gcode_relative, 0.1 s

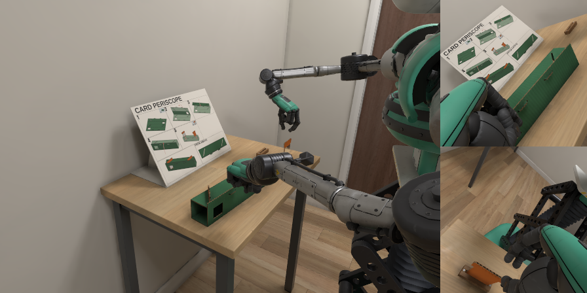R 422 -339 148, 0 0 -100, -99 16 0, 17, tips 15 31 124, 24 63 126, 7 63 125, -10 41 66, -22 39 59. L 419 149 117, 18 -26 -95, -70 64 -31, 0, tips 22 -46 81, 17 -49 125, 6 -43 74, -10 -40 66, -20 -32 66. Base. Camera 195 815 530, 38 -84 -38, -91 -42 1

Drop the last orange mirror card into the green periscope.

T1 G91 G1 X-2.3 Y0.7 Z-17.4 A0.0 B0.0 C0.0 S17.6
